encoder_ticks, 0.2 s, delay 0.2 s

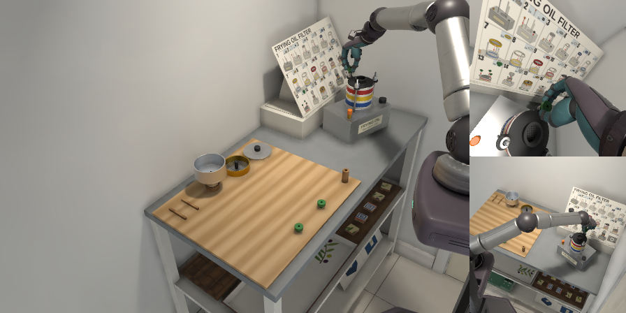R joints 70 60 18 49 2 39 -30, 451 -618 1112, -1 1 -100, 80 -59 -1, 17, tips 16 30 124, 23 62 125, 7 64 125, -10 40 63, -21 39 56. Torso joints 835. Base. Camera 198 853 1769, 39 -71 -59, -90 -42 -8
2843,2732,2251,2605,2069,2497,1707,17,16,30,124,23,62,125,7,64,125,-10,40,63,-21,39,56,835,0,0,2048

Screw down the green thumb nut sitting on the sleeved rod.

2552,2724,1789,2633,2019,2514,2483,2,17,47,118,22,55,123,6,54,121,-9,40,59,-21,39,54,835,0,0,2048
